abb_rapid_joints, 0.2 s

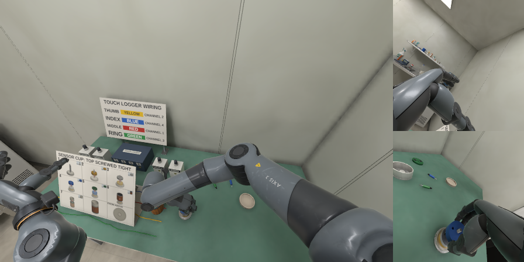R joints 72 8 -102 78 86 -97 -162, 418 5 79, 0 -2 -100, -34 -94 2, 45, tips 17 13 124, 26 75 125, 6 75 125, -14 43 56. L joints -34 15 -1 137 -78 -43 154, 429 387 469, 99 12 -3, 10 -92 -38, 96, tips 17 13 122, 29 -106 123, 6 -107 125, -18 -107 121. Torso joints 793. Base. Camera 134 -11 777, 75 -10 -65, -13 -99 0
T_ROB_R: MoveAbsJ [71.6,7.9,-102.1,77.8,86.1,-96.6,-161.8], vmax, fine, tool0;
T_ROB_R: g_MoveTo 44.8;
T_ROB_R: Set_thumb [16.5,13.4,123.8];
T_ROB_R: Set_index [26.0,74.5,124.7];
T_ROB_R: Set_middle [5.6,74.7,124.7];
T_ROB_R: Set_ring [-13.5,42.7,56.5];
T_ROB_L: MoveAbsJ [-34.0,14.8,-0.8,137.4,-78.2,-43.2,153.8], vmax, fine, tool0;
T_ROB_L: g_MoveTo 96.0;
T_ROB_L: Set_thumb [16.8,12.6,122.0];
T_ROB_L: Set_index [29.1,-105.9,123.5];
T_ROB_L: Set_middle [5.6,-106.9,124.6];
T_ROB_L: Set_ring [-18.0,-107.0,121.0];
Set_torso [793.4];
Set_base [0.0,0.0,0.0];

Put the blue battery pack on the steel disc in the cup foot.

T_ROB_R: MoveAbsJ [71.6,7.9,-102.2,77.7,86.0,-96.6,-161.9], vmax, fine, tool0;
T_ROB_R: g_MoveTo 29.9;
T_ROB_R: Set_thumb [17.9,30.9,121.8];
T_ROB_R: Set_index [25.1,66.9,123.5];
T_ROB_R: Set_middle [5.6,65.9,122.5];
T_ROB_R: Set_ring [-13.3,41.9,57.1];
Set_base [0.1,0.0,0.0];
